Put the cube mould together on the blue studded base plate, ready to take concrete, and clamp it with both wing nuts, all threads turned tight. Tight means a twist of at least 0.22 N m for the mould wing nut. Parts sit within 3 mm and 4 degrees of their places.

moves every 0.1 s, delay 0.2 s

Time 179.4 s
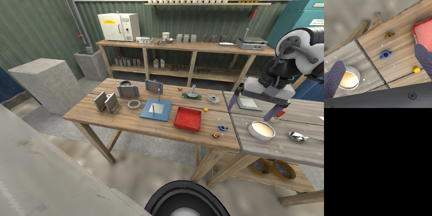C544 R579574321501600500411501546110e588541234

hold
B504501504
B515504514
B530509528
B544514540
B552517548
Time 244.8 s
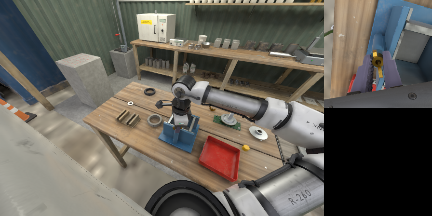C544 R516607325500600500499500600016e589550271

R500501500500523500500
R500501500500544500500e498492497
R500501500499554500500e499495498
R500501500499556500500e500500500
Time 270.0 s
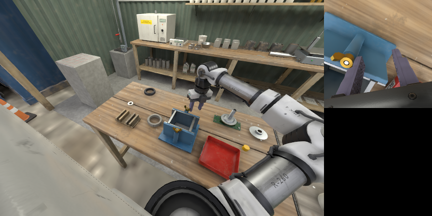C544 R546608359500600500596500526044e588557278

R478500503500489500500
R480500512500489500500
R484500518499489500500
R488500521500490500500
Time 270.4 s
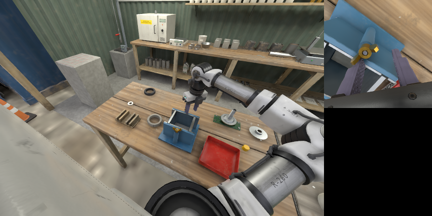C544 R539608358500600500592500540044e587557280

R496500522500490500500
R505500521500489500500
R514500517500489500500
R519501511501490500500
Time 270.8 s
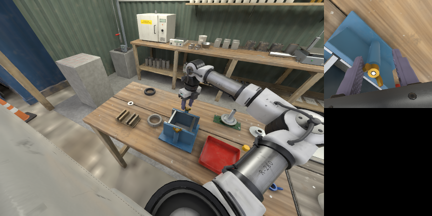C544 R536608368500600499583500556045e582558291

R518501501501490500500
R515500492500489500500
R513499486500489500500
R510499483500489500500
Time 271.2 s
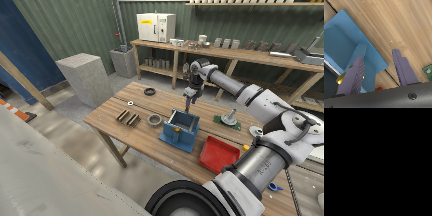C544 R543608369500600500573500568045e584559289

R500500481500489500500
R489500482500489500500
R482500489500489500500
R478500496500489500500
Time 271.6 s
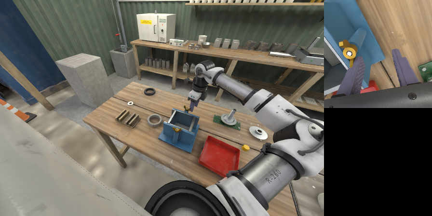C544 R544608363500600500563500578044e586560284

R476500503499489500500
R478500510499489500500
R483500516500489501500
R489500520500489501500
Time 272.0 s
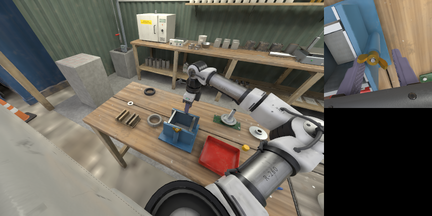C544 R535608362501600500549500587044e585560286

R499500521500490500500
R507500520500490500500
R514501513501489500500
R518501504501489500500
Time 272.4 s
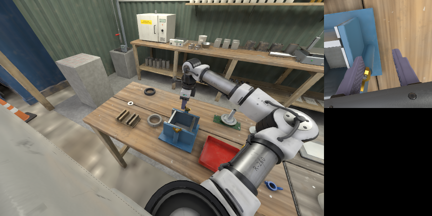C544 R532608370500600499534500594045e581560294

R520500497500490500500
R518499494500490500500
R511500487500489500500
R503500481500489500500
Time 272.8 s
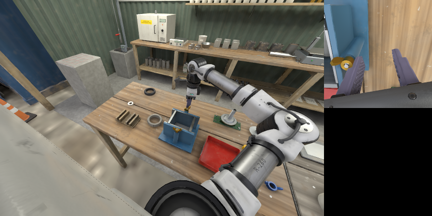C544 R540608371500600500517500599044e582562292

R494500479500489500500
R487500482500489500500
R481500488500489500500
R477500495500489500500
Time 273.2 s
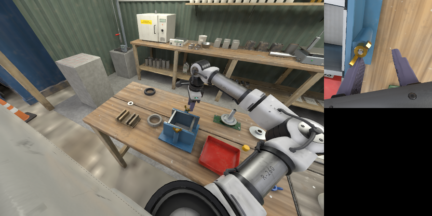C544 R538608363500600500501500600044e585563286

R475500502500489500500
R478499507500490500500
R487500506500494500500
R495500503
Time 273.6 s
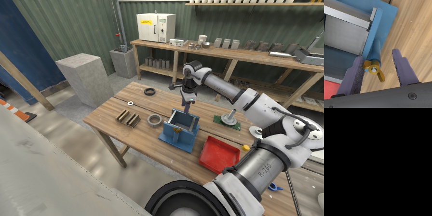C544 R530608363500600500486500599045e584562289

hold
hold
R507500496e504505495
R514500493
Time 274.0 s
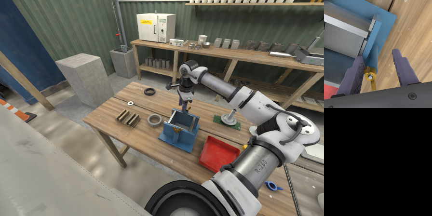C544 R528608364500600500483500599045e582562292

R517501492
R515501493
R508500496
hold
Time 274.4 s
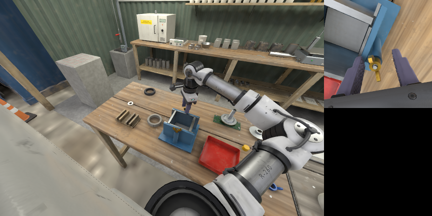C544 R533608361500600500483500599044e585564289

R500500500
R500500500500500500460
R500500500500500500460
R500500500500500500460
hold
R500500500500500500471
